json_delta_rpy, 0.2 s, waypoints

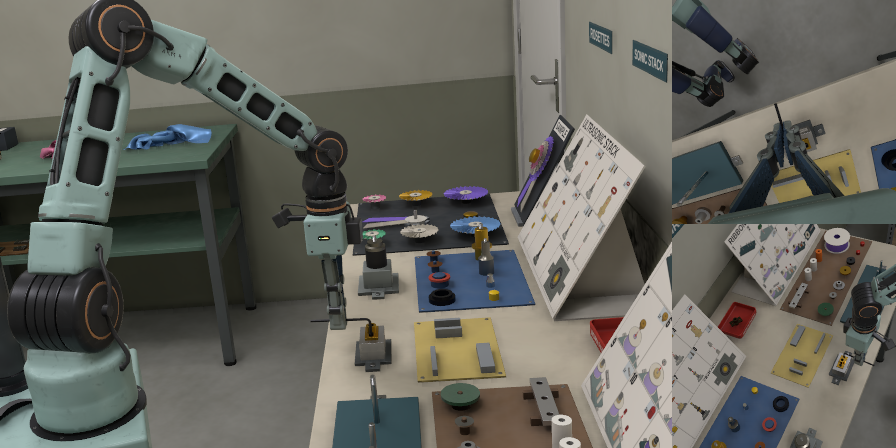R 421 179 73, -1 -1 -100, 41 91 -1, 2. Base. Camera 131 -1048 646, 23 92 -31, 96 -27 -10

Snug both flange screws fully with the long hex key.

{"arm": {"position": {"x": 13.6, "y": 17.4, "z": -1.0}, "rotation": {"roll": 0.6, "pitch": -0.4, "yaw": -19.5}, "grip": 0.00}, "base": {"forward": 0.1, "left": 0.0, "turn_left": 0.0}}
